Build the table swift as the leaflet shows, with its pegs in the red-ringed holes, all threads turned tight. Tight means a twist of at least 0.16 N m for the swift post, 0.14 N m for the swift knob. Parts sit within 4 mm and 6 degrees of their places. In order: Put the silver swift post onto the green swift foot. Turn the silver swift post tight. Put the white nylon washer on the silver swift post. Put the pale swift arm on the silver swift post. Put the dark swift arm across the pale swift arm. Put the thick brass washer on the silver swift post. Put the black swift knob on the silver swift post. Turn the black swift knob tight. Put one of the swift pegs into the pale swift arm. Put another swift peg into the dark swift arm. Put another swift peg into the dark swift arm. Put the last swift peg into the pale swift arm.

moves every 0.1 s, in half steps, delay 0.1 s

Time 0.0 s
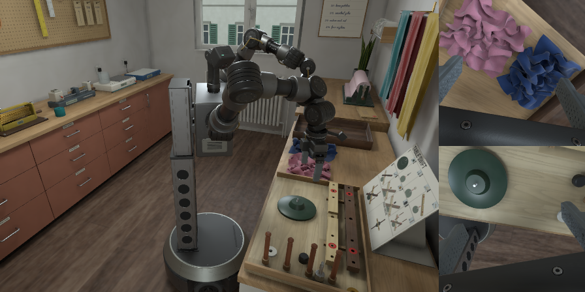C527 R582635461500600500505500400110e520554454 L608623587500600500495500600110e550543630

hold
R500494500 L500496500
R500482500e500484500 L500484500e500484500
R500466500e500466500 L500466502e500466500
R500452502e500454500 L498452502e498454500
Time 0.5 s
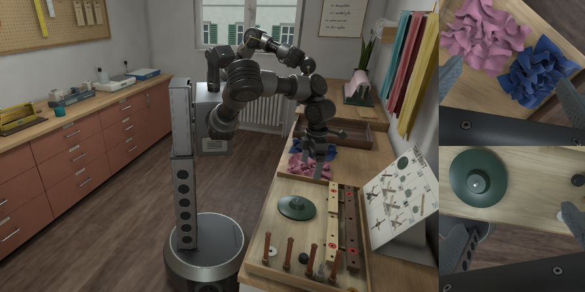C527 R582633461500600500505500400110e520553454 L608621587500600500495500600110e550542630

R498446502e498450504 L498446502e496452500
R498448500e498452504 L500448500e498454500
R500454500e500456500 L500454500e500456500
R500458500e500456500 L500456500e500456500
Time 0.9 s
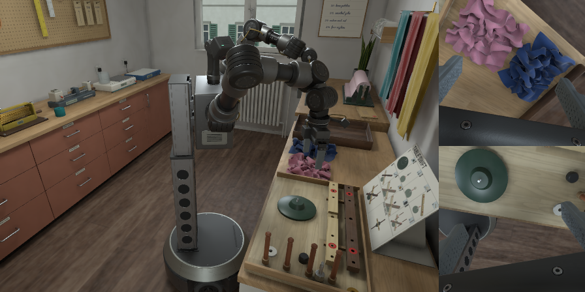C527 R582622461500600500505500400110e519543454 L608611587500600500495500600110e549532630

R500458500e500456500 L500458500e500456500
R500456500e500456500 L500454500e500456500
R500456502e500458498 L500458500e502456500
R500466500e502462494 L500466500e504458500
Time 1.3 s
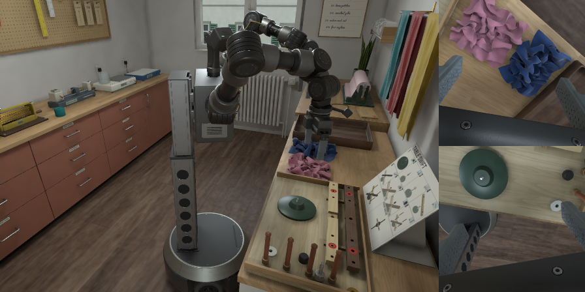C527 R582613461500600500505500400110e519534454 L608602587500600500495500600110e549523630

R500482500e502476494 L500482500e504472500
hold
hold
hold
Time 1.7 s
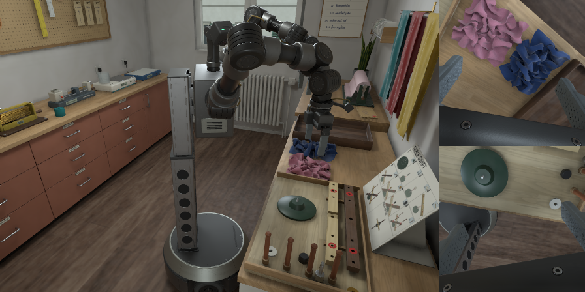C527 R582610461500600500505500400110e520529453 L608599587500600500495500600110e550518630

hold
hold
B500500499
B500500496
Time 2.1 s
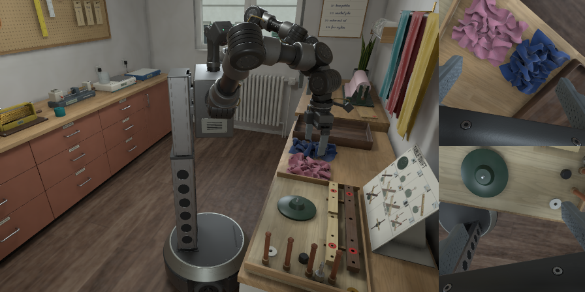C527 R582610461500600500505500400110e520529454 L608598587500600500495500600110e550518630

B500500490
B500500483
B500500477
R496500498 B500500471
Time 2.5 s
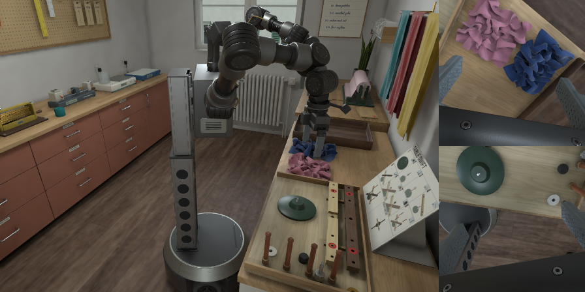C527 R577610457500600500501500400110e516529453 L608598583500600500499500600110e551518628

B500500465
B500500460
B500500455
L498500498 B500500450
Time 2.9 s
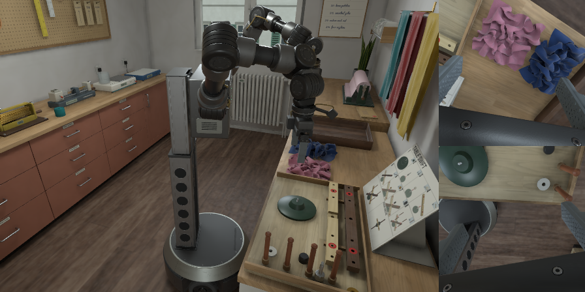C527 R562610447500600500490500401110e502529450 L607598569500600500510500599110e555518621

B500500445
B500500440
B500500437
R498498500 B500500432
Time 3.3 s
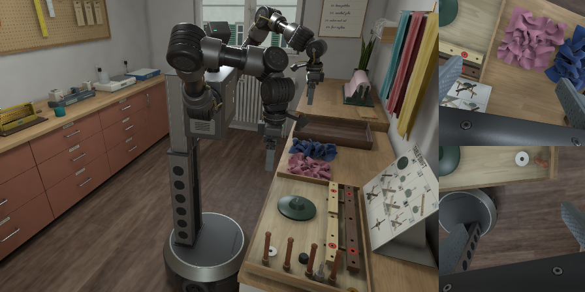C527 R537610436500600500473500404110e479529449 L602599547500600500527500596110e560518608

B500500429
B500500425
B500500424
R498500502 B500500420
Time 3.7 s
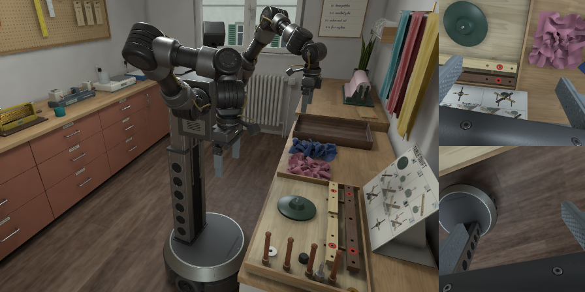C527 R503610428500600500452500412110e450529453 L591599522500600500548500588110e563518591

B500500419
B500500418
B500500417
L500500500 B500500416
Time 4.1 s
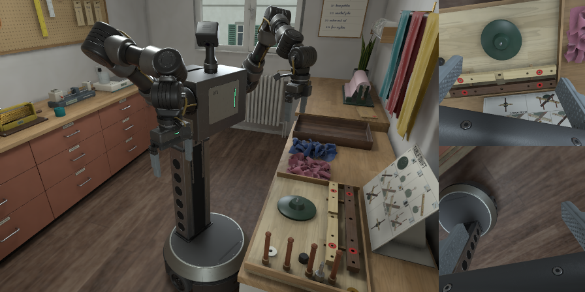C527 R463610428500600500432500427110e418529466 L571599497500600500568500573110e563518571

B500500416
B500500417
B500500417
B500500418
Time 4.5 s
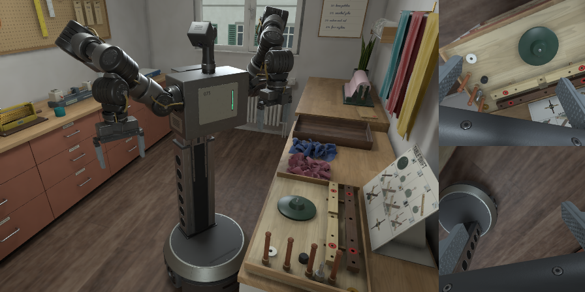C527 R423610439500600500415500447110e389529487 L546599477500600500585500553110e556518551

L500498502 B500500421
B500500423
B500500424
B500500428
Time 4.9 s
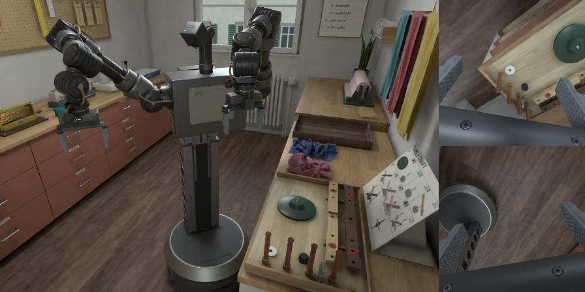C527 R389610458500600500405500469110e368529513 L518599466500600500595500531110e546518534

B500500432
B500500436
B500500440
L504500500 B500500443
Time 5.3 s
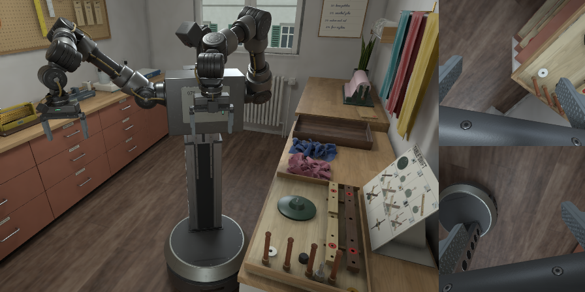C527 R363610483500600500400500492110e354529545 L490598461500600500600500508110e531518520

B500500448
R502498498 B500500453
B500500458
B500500464
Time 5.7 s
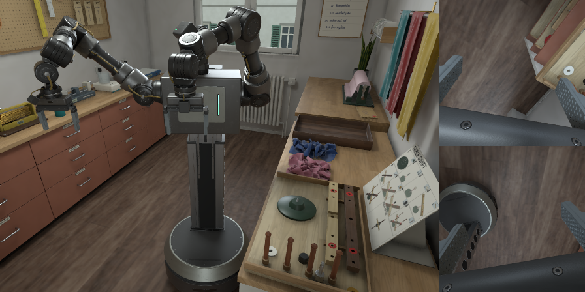C527 R350610500500600500400500505110e350529561 L473598461500600500600500495110e523518515

B500500470
L502500500 B500500476
R502500498 B500500481
L504500500 B500500487
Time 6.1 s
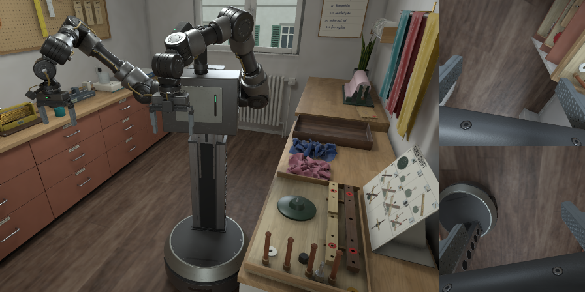C527 R343610512500600500401500514110e348529574 L462598463500600500599500486110e516518512

R502500498 B500500493
B503500498
B513500500
B527500501
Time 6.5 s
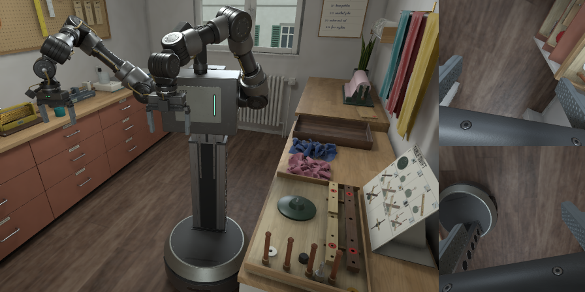C527 R342610514500600500401500516110e348529576 L460598463500600500599500484110e514518510

B540500501
B550500500
B556500500
B559500500
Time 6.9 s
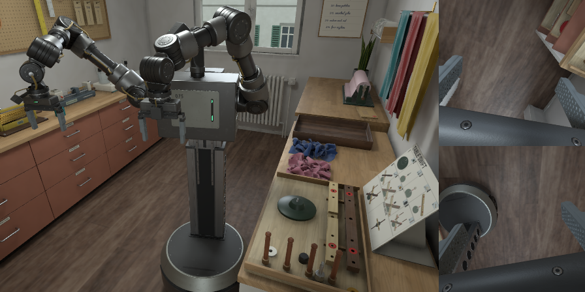C527 R338610491500600500401500516110e344529554 L457599440500600500599500484110e511518488

L502498502 B558500500
B554500500
B546500500
B534500500
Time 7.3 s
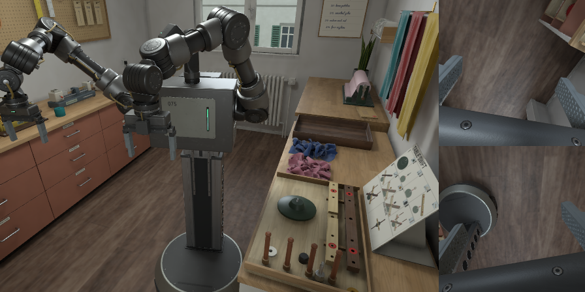C527 R335610470500600500401500516110e341529535 L454599419500600500599500484110e508518470

B520500500
B507500501
B500500504
B499500511
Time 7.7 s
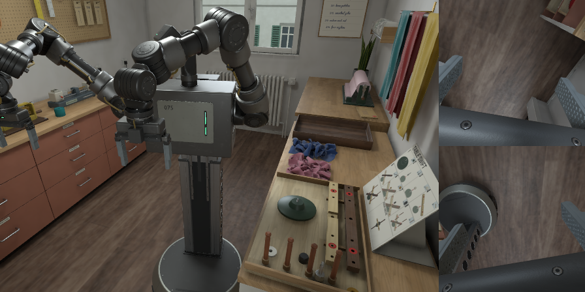C527 R334611462500600500401500515110e340529525 L453599411500600500599500484110e506518460

B500500519
B500500526
R503502490 B500500532
B500500538
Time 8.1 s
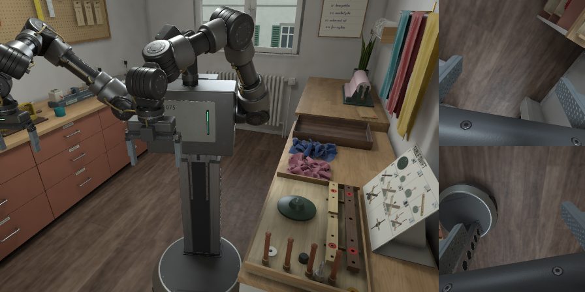C527 R339610454500600500400500509110e340529519 L460599411500600500600500491110e510518462

L504496504 B500500544
B500500551
B500500556
R502500496 B500500561
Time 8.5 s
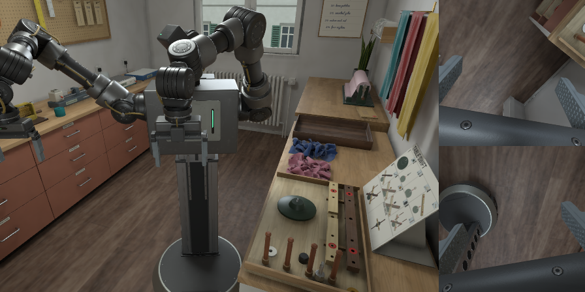C527 R352610435500600500400500495110e344529500 L478598410500600500600500505110e519518467

R502500496 L502502498 B500500565
L502500502 B500500570
B500500573
B500500576
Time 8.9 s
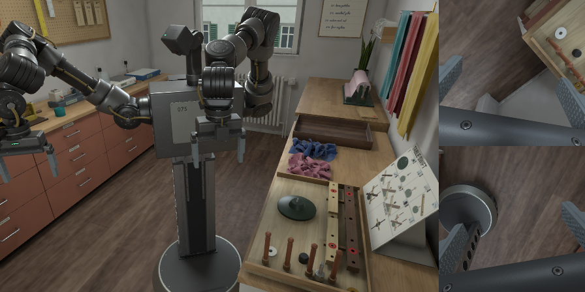C527 R375610412500600500403500474110e353529474 L504599413500600500597500525110e532518477

B500500579
L502500500 B500500580
B500500581
B500500583
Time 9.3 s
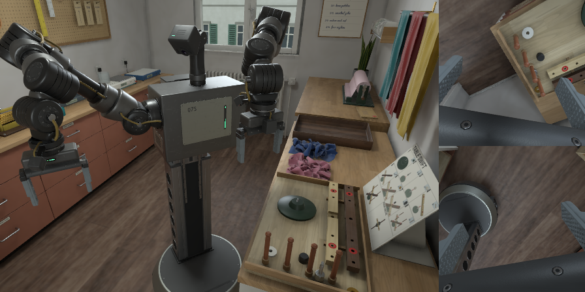C527 R408610391500600500412500452110e371529447 L532599424500600500588500548110e544518492

R502498502 B500500583
B500500582
B500500582
B500500580
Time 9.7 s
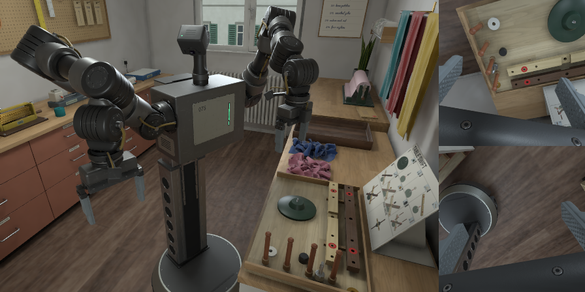C527 R446610378500600500427500431110e396529423 L558598442500600500573500569110e552518511

B500500577
B500500575
B500500571
B500500567
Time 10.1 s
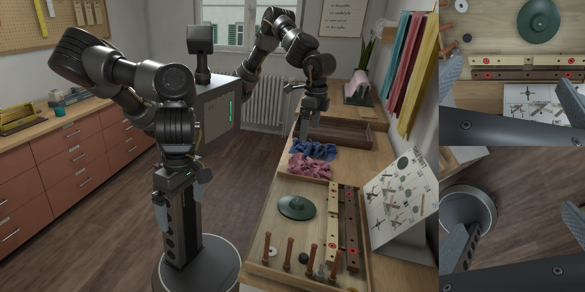C527 R483610376500600500446500416110e425529408 L578599464500600500555500584110e556518530

B500500563
R498500500 B500500558
B500500552
B500500547
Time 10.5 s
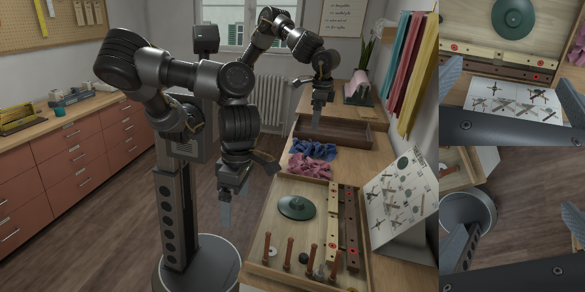C527 R513610380500600500462500407110e451529400 L589598484500600500538500593110e555518545

R498500500 L498500500 B500500540
B500500535
L498500498 B500500528
R498498500 B500500520
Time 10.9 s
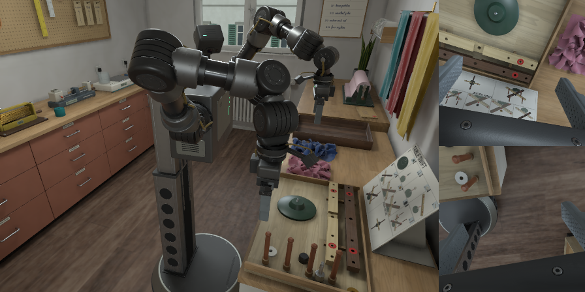C527 R531610386500600500474500404110e468529398 L594599498500600500527500596110e553518556

B500500514
R496500500 B500500507
hold
hold
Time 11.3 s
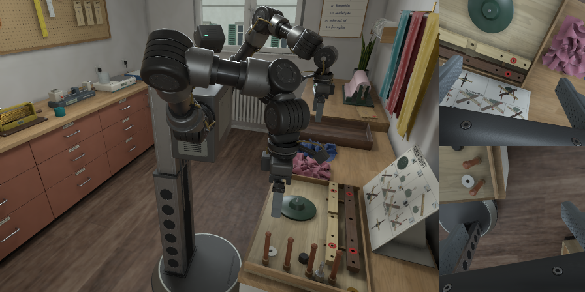C527 R536610388500600500477500403110e474529398 L595599502500600500523500597110e552518559

hold
L500500500
hold
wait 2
L502500502500496500500
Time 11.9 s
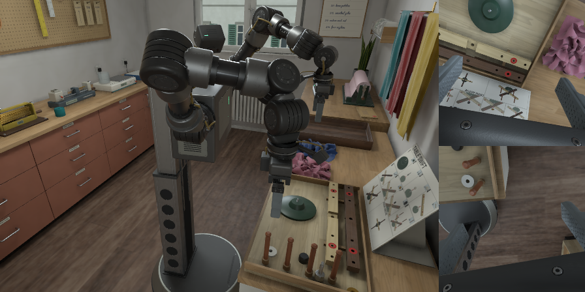C527 R536610388500600500477500403110e474529398 L595599502500600500523500597110e552518559

L506500504498490500500
L511500509496482500500
L517502513496472500500
L523502519496460500500
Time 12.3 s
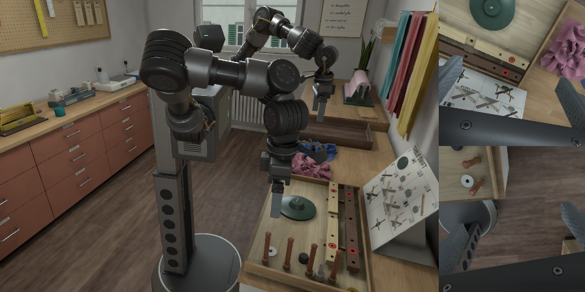C527 R535610387500600500477500403110e474529398 L597599503500600499514501599110e553518560

L529502524494450502500
L532504530492440502500
L538506536492430504500
L543510543492422504500e533508546
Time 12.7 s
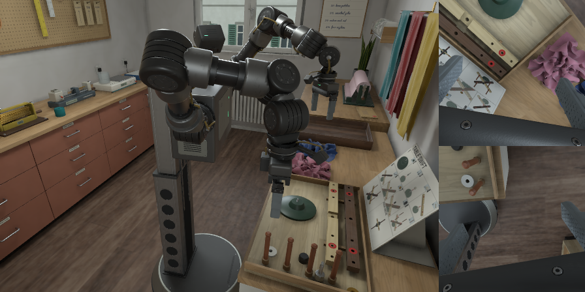C527 R535610387500600500477500403110e474529398 L603599508500600494477506597110e558519566

L547512549492416506500e533510548
L549516555492410506500
L548520561494406508500
L548524569493400510500
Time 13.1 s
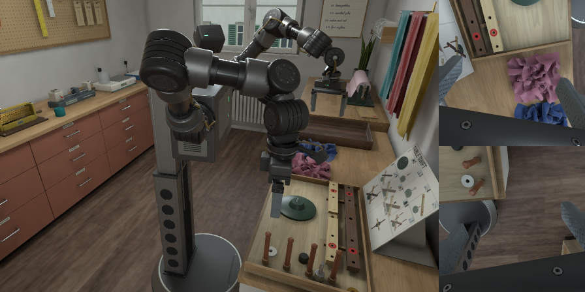C527 R535610387500600500477500403110e474529398 L612602518502599489425508566110e565521576

L548528575493396510500
L545532579495394510500
L543536587497392512500
L539538589497392512500
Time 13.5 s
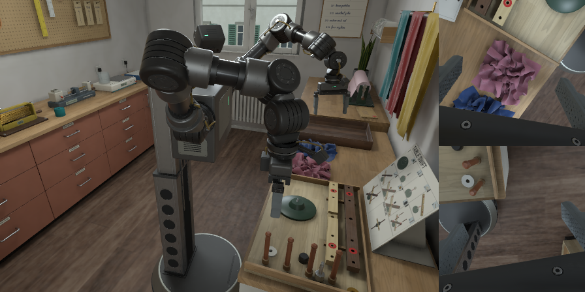C527 R536610388500600500477500403110e474529398 L622608533503599487400503498110e574527590

L534542592499392512500
L530544594501394512500
L522544594501400510500
L516546591501402510500
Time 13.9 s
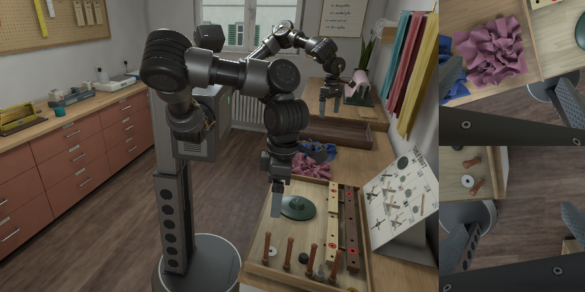C527 R536610388500600500477500403110e474529398 L629617552504599489428495431110e581535603

L511544589503406510500
L509542587506412508500
L503540580506420508500
L500536572506430506500
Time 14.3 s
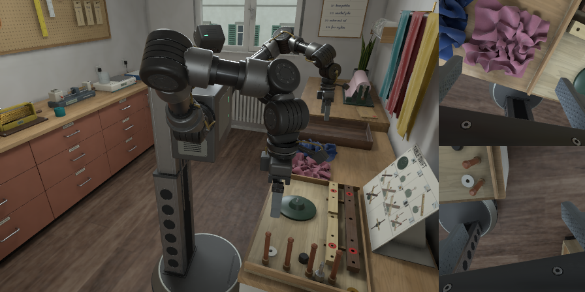C527 R536610388500600500477500403110e474529398 L631626570503600494485494401110e584542616

L496532564506438506500
L497528556506446504500
L495524546506456504500
L496518536504466502500
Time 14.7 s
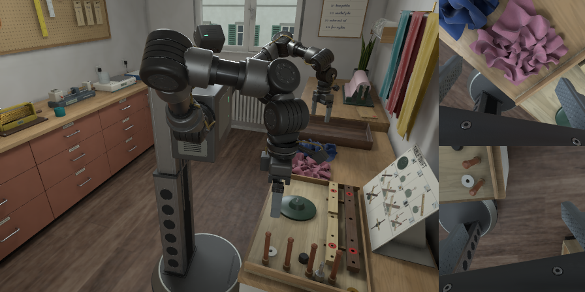C527 R536610388500600500477500403110e474529398 L630632582501600498527498404110e585548624

L496512526504476502500
L497506514502486500500
L500502506
hold
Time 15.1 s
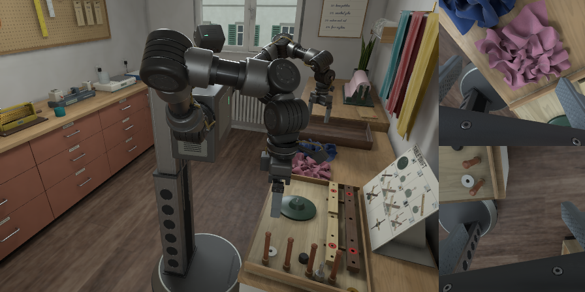C527 R536610388500600500477500403110e474529398 L630634587500600500541500409110e585550627

L500500500
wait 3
R498502500
R494504498502498498500
R488508495504496496500
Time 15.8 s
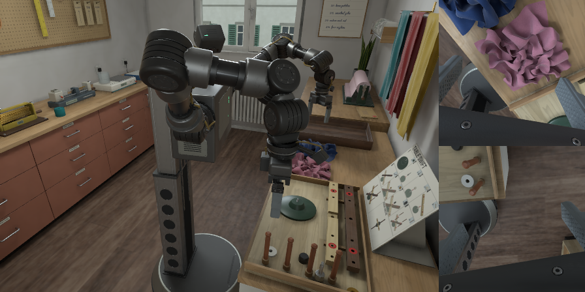C527 R535610388500600500477500403110e474529398 L630634587500600500541500409110e585550627

R484510493506494494500
R482516493508494493500
R480520495511492491500
R480526497511488489500
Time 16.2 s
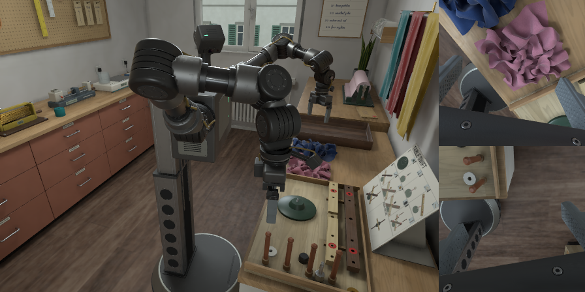C527 R532613386505600505481506402110e468533395 L630634587500600500541500409110e585550627

R480532501513486489500
R482538505515484487500
R487542511517480483500
R493548520517476481500
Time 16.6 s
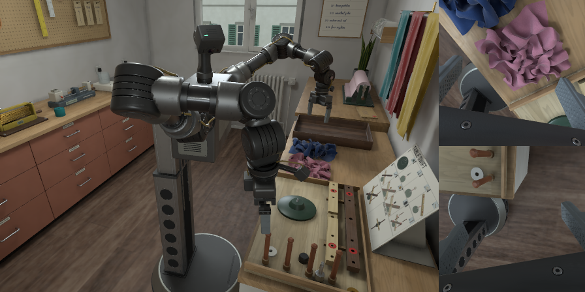C527 R529620387513598516493517402110e459543389 L630634587500600500541500409110e585550627

R500552526517472479500
R510554537517468477500
R519554547518464475500e484594467
R528552560518460473500e498604466
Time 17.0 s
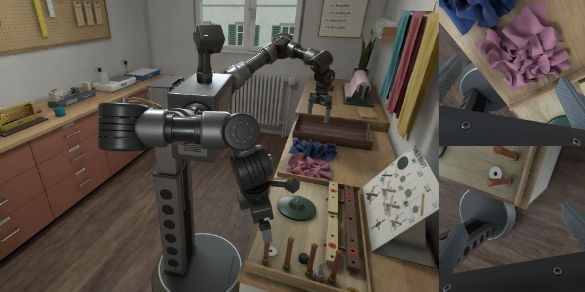C527 R529630393523592532517528406110e452559383 L630634587500600500541500409110e585550627

R540548573518454469500e512608467
R549544583516450467500e528602470
R556536596512446465500e546604471
R560526606510442463500e563594478
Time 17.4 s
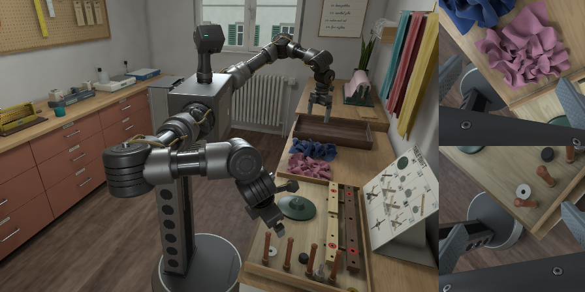C527 R537640408528582550552531421110e453580376 L630634587500600500541500409110e585550627

R563514614508438460500e577584483
R561504620507436458500e593570486
R556494626503432456500e607556494
R548486629499430456500e620536499
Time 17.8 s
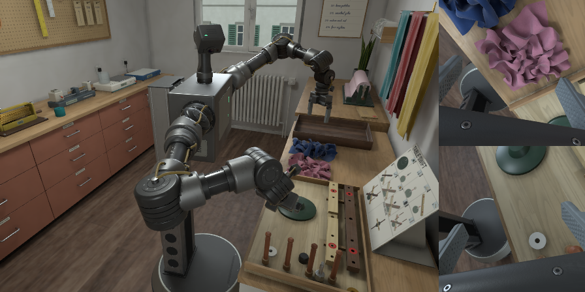C527 R550643431524571566588514454110e469597372 L630634587500600500541500409110e585550627

R540480627495430456500e624514508
R530476626493428453500e627496514
R519476619489426455500e627482526
R509476611487428455500e622466531
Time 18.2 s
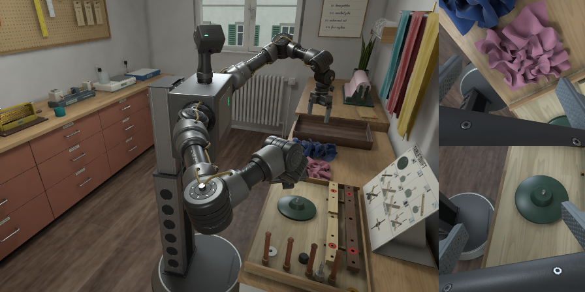C527 R557639457510569572598483503110e494602373 L630635587500600500541500409110e585550627

R500480596482430459500e616444537
R491484584480432461500e605432544
R488488569478434463500e595420552
R484490559476434464500e587410557
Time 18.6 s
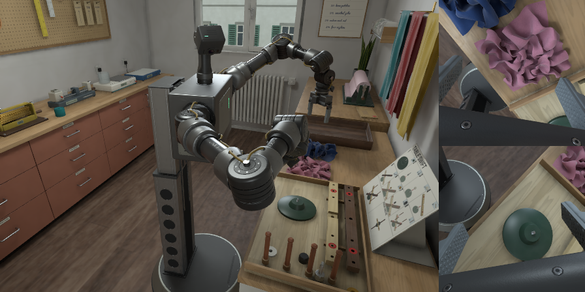C527 R557635476497577564576460551110e518592381 L630634587500600500541500409110e584551627

R483496543474438468500e572406561
R484500529472442470500e558404562
R485502517472446472500e546402567
R486502507471450476500e534402568
